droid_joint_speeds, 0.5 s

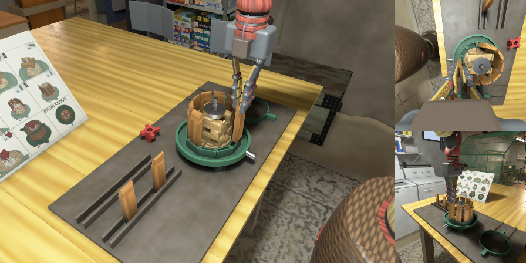R joints -6 -10 28 104 0 58 -93, 472 47 197, -1 0 -100, 99 15 -1, 9. Torso joints 276. Camera 196 548 558, 49 -60 -63, -76 -64 2

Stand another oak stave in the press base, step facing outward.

[0.01, 0.02, 0.01, -0.01, 0.02, -0.03, -0.02, 1.00, 0.000]
